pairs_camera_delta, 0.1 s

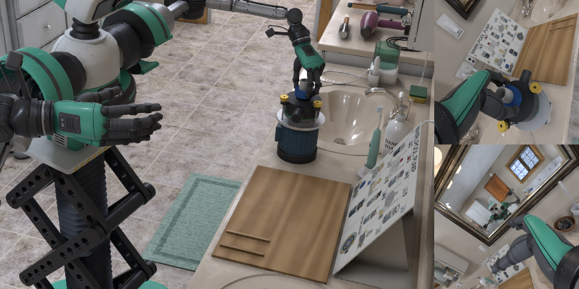R -144 -76 1077, 74 -28 61, 67 35 -65, 96, tips 15 -12 123, 21 106 124, 4 106 125, -13 107 122, -28 104 102. L 272 -175 1946, -3 86 51, -48 -46 75, 50, tips 22 -15 125, 23 -81 126, 5 -80 125, -10 -42 56, -22 -41 51. Base. Camera 1077, 4 -86 -51

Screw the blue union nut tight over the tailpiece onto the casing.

R: position x=-1 y=+0 z=+0 | L: position x=-1 y=+0 z=-1 rotation rx=-0.2 ry=+1.1 rz=+0.6 grip=-15 thumb thumb_x=-6 thumb_y=-11 thumb_z=-1 index index_x=+0 index_y=+7 index_z=+0 middle middle_x=+1 middle_y=+6 middle_z=-1 ring ring_x=+0 ring_y=+0 ring_z=+0 little little_x=+1 little_y=+1 little_z=+0 | base forward=+0 left=+0 turn_left=+0.0
